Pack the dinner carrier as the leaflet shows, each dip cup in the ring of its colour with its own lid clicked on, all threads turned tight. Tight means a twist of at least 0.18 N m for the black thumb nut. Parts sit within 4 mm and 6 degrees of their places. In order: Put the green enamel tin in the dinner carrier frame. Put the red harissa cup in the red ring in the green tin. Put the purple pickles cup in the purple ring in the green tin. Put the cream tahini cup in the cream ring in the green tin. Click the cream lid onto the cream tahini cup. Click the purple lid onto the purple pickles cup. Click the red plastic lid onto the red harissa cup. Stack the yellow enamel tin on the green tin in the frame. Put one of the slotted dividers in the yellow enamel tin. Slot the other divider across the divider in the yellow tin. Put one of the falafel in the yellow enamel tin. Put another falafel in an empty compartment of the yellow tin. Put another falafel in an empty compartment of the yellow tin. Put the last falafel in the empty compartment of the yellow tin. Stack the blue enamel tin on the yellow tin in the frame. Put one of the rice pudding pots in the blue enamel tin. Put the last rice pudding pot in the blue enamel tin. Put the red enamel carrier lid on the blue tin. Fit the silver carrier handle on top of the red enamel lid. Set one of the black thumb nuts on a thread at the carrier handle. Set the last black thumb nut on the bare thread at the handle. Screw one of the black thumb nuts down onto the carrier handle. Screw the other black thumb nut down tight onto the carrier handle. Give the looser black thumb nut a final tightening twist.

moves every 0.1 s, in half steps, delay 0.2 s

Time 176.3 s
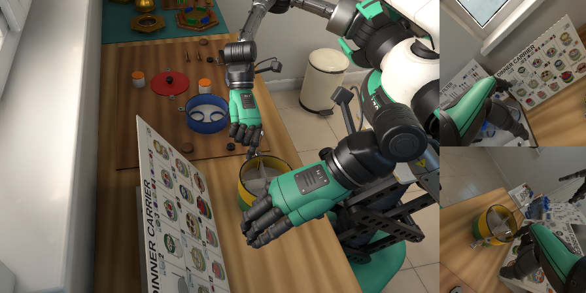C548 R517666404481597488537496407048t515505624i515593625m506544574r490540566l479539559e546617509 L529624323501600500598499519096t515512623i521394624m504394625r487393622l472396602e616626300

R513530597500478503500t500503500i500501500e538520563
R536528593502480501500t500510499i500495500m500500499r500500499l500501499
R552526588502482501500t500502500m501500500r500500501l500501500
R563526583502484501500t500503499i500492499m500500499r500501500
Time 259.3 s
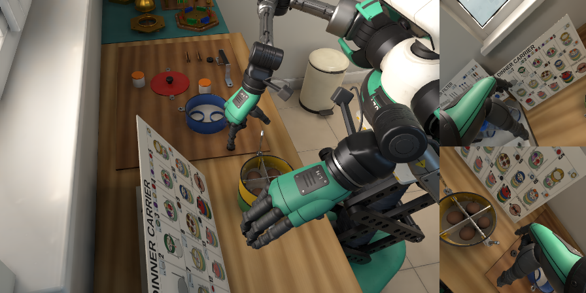C548 R523669414529595514417532455073t515488623i515606624m507544574r490540566l479539559e544616505 L529624322501600500598499519096t515512623i521394624m504394625r487393622l472396602e616626300

hold
hold
hold
hold
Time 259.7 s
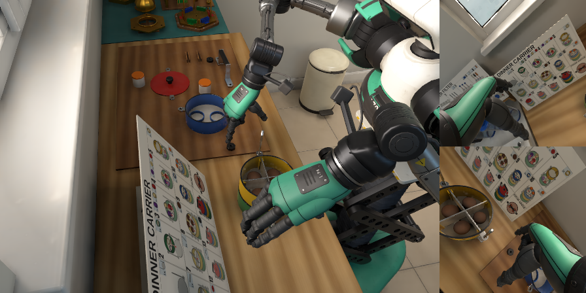C548 R523670418525596512417527452073t515488623i515606624m507544574r490540566l479539559e546617510 L529624323501600499598499519096t515512623i521394624m504394625r487393622l472396602e616626300

R499500502499500502500m500500501
Ri502500500m499500512r500499505l500499501
R500500500i504500500m498511532r500501524l501498514
Ri505500500m498539547r498527550l499510538
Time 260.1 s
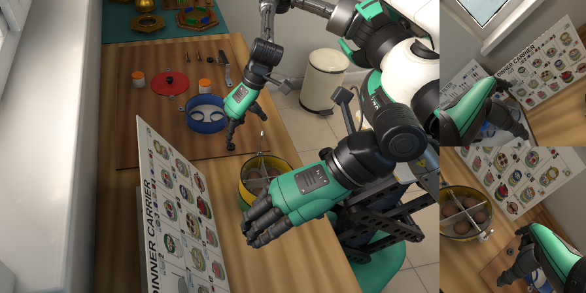C548 R522670418525596512417527452073t515488623i515606624m507544574r490540566l479539559e546617510 L529624323501600499598499519096t515512623i521394624m504394625r487393622l472396602e616626300

Ri504500500m498559537r497554550l493542547
Rm499551518r497564529l491562529
Rm500524502r500544506l494552506
Rm500510500r501517498l499526495
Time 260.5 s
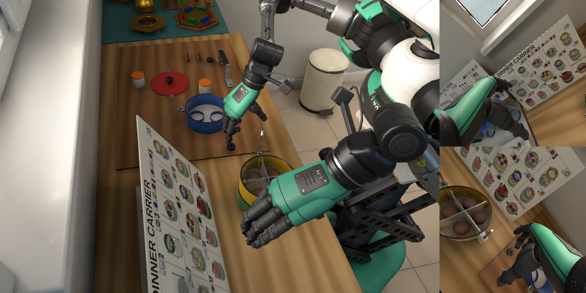C548 R522670418524596511417527452089t515488623i520606624m504577622r488562616l478548598e546617510 L529624323501600499598499519096t515512623i521394624m504394625r487393622l472396602e616626300

Rr501506499l501509496
Rl501505498
Rl500504498
Rr500501500
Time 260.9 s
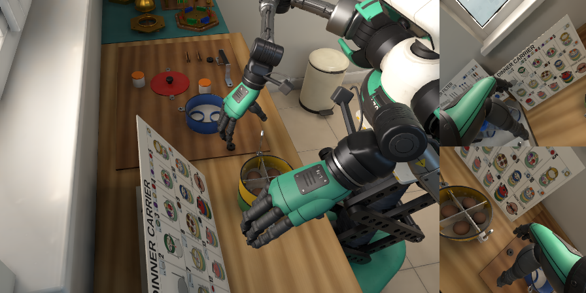C548 R522670418524596511417527452096t515487623i521605624m504605625r488604622l472601604e546617510 L529624323501600499598499519096t515512623i521394624m504394625r487393622l472396602e616626300

hold
hold
hold
R495502524495498506500t500511502i500489502m500495500r500494500l500496502
R489506552492494514500t500516502i500484502m500489500r500489500l500492504
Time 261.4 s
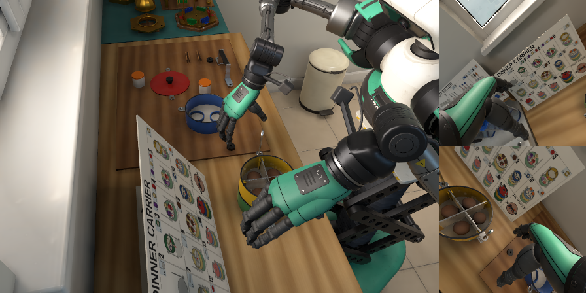C548 R522670418524596511417527452096t515487623i521605624m504606625r488607622l472604602e546617510 L529624323501600499598499519096t515512623i521394624m504394625r487393622l472396602e616626300

R484512583486488522500t500516501i500485501m500488500r500489500l500490505
R479516599481486529500t500511500i500489500m500488500r500489500l500490504
R478518608477484531500t500510500i500490500m500488500r500488500l500488502
R477516609477484531500t500512500i500489500m500488500r500489500l500489501
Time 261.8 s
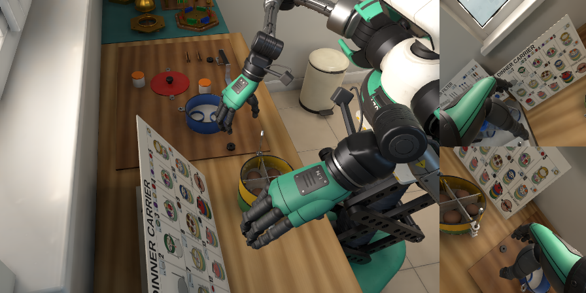C548 R520671427516599507417517447077t515502625i521591626m504597625r488597622l473595607e552620521 L529624322501600500598499519096t515512623i521394624m504394625r487393622l472396602e616626300

R477516609477484531500t500512500i500489500m500488500r500488500l500489500
R475518611477484531500t500510500i500488500m500488500r500488500l500489500
R477520609477484528500t500509500i500488500m500488500r500488500l500488500
R476522604477486525500t500509500i500494500m500488500r500488500l500496500
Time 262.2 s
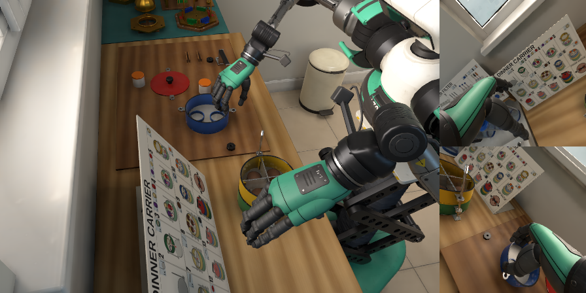C548 R514675448494599492422490438050t515515625i521578626m504582626r488583622l472581609e575627543 L529624323501600500598499519096t515512623i521394624m504394625r487393622l472396602e616626300

R480532575483490520500t500503500i500496500m500494500r500495500l500496500
R486540542491496513500t500504500m500496500r500495500
R495530514t501503499i500497499m500499499
Rt500502500i500499500m500498500
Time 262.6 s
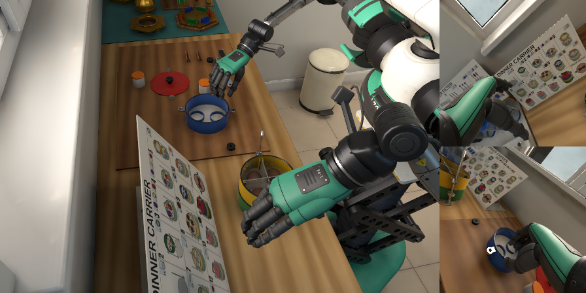C548 R508681468478594475433466434028t515525625i521567626m504568626r488569622l472571609e597629552 L529624323501600500598499519096t515512623i521394624m504394625r487393622l472396602e616626300

Rt500501500m500499500
hold
hold
R500500500
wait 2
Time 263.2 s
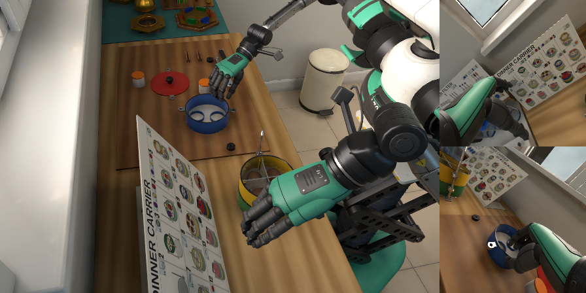C548 R508683469477594474433465434024t515527625i521566626m504566625r488567622l472569609e597629552 L529624323501600499598499519096t515512623i521394624m504394625r487393622l472396602e616626300

R504514501
R508526503500498500500
R506534502
R502530501
R500528500
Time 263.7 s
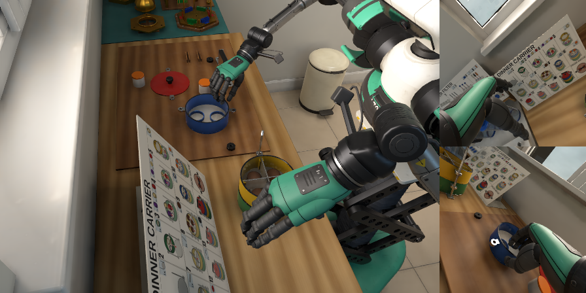C548 R509687469477594474433465434024t515527625i521566626m504566625r488567622l472569609e597629552 L529624323501600499598499519096t515512623i521394624m504394625r487393622l472396602e616626300

R502522501
R502512501
hold
R500500500
